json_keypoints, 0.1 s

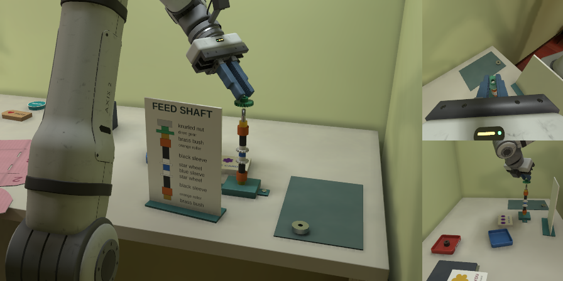R 514 12 211, -20 -74 -64, -96 26 0, 14. Camera -267 -440 483, 77 51 -38, 56 -83 0
{"arm": {"points": [537.9, 100.9, 287.9, 530.2, 7.6, 211.0, 497.4, 16.5, 210.9]}}

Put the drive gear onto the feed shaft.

{"arm": {"points": [538.2, 100.9, 284.7, 528.0, 8.2, 207.7, 499.9, 16.0, 207.7]}}
